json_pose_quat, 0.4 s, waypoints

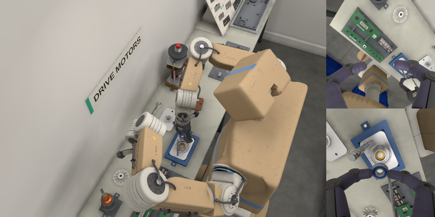R 291 -25 120, 0 0 -100, -87 49 0, 24, tips 0 -22 130, 0 19 131. L 330 237 316, 0 0 -100, 72 -69 0, 47, tips 0 32 130, 0 -32 130. Base. Camera 22 613 1388, 28 -49 -83, -89 -44 -4
{"right": {"position": [0.291, -0.025, 0.120], "rotation": [0.002, 0.506, -0.862, 0.001], "gripper": 0.024, "thumb": [0.000, -0.022, 0.130], "index": [0.000, 0.019, 0.131]}, "left": {"position": [0.330, 0.237, 0.316], "rotation": [0.002, 0.919, 0.394, -0.001], "gripper": 0.047, "thumb": [0.000, 0.032, 0.130], "index": [0.000, -0.032, 0.130]}, "base": [0.000, 0.000, 0.000]}

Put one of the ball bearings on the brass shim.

{"right": {"position": [0.290, -0.024, 0.059], "rotation": [0.001, 0.510, -0.860, -0.001], "gripper": 0.010, "thumb": [0.000, -0.015, 0.127], "index": [0.000, 0.008, 0.125]}, "left": {"thumb": [0.000, 0.033, 0.130]}}
